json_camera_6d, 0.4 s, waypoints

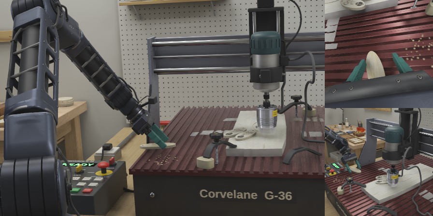R 4 117 1865, 70 71 10, -9 22 -97, 76. Camera 527, -6 -98 -21
{"arm": {"position": [0.004, 0.117, 1.865], "rotation": [0.710, -0.671, -0.215, -0.089, 0.218, -0.972], "gripper": 0.076}}

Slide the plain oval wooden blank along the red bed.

{"arm": {"position": [-0.005, 0.116, 1.879], "rotation": [0.714, -0.700, 0.007, 0.201, 0.196, -0.960], "gripper": 0.076}}
